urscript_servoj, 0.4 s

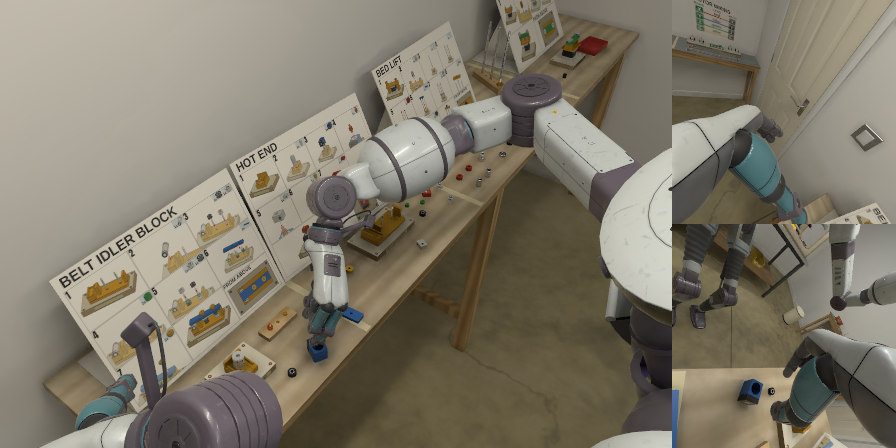R joints 119 56 -102 108 125 -55 -98, 646 -135 100, 30 23 -93, -60 80 0, 29, tips 21 24 153, 22 92 154, 8 54 93. L joints 77 50 -11 129 41 -110 116, 697 343 425, 66 -44 -61, -42 -89 19, 119, tips 21 13 152, 30 -130 154, 6 -130 154. Torso joints 424. Base. Camera 294 543 1017, 31 -69 -65, -91 -41 0
servoj([2.0686, 0.9736, -1.7720, 1.8823, 2.1774, -0.9530, -1.7114]) # right
rq_move(193) # right
set_thumb([0.021, 0.024, 0.153]) # right
set_index([0.022, 0.092, 0.154]) # right
set_middle([0.008, 0.054, 0.093]) # right
servoj([1.3472, 0.8789, -0.1908, 2.2460, 0.7163, -1.9222, 2.0265]) # left
rq_move(0) # left
set_thumb([0.021, 0.013, 0.152]) # left
set_index([0.030, -0.130, 0.154]) # left
set_middle([0.006, -0.130, 0.154]) # left
set_torso([0.424])
set_base([0.000, 0.000, 0.0000])

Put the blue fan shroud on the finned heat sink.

servoj([2.0365, 0.9346, -1.7712, 1.8175, 2.2164, -1.0857, -1.8749]) # right
rq_move(192) # right
set_index([0.021, 0.092, 0.154]) # right
set_middle([0.008, 0.055, 0.092]) # right
servoj([1.3508, 0.8787, -0.1904, 2.2468, 0.7176, -1.9244, 2.0267]) # left
set_torso([0.423])
set_base([0.000, 0.000, -0.0001])
